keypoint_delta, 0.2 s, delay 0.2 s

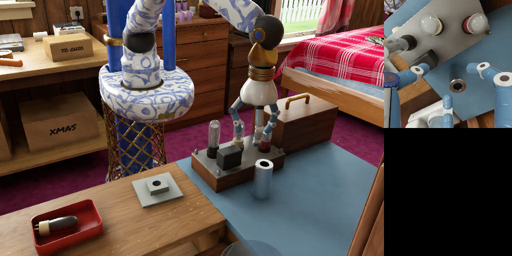R 164 404 712, 0 100 0, 84 0 -54, 68, tips 0 -42 146, 37 21 147, -36 21 147. Base. Camera 563, 1 48 88, 100 -1 0

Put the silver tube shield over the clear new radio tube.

R516515447497501503504499497t500500500i501501500m499500500 B500500500
